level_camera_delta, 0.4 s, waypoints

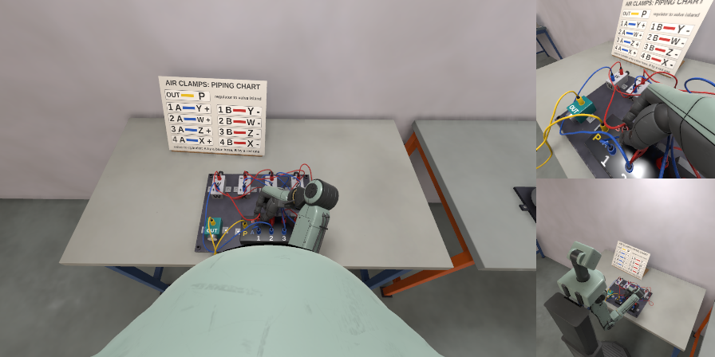R -32 737 344, -48 81 -34, -36 17 92, 0, tips 11 41 149, 22 63 151, 8 54 76, -13 52 68. Base. Head 0 56. Camera 811, 0 83 56, 100 0 0

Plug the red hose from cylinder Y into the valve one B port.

R499504501500500500500t510528491i504477490m500499500r500500500 B500500500
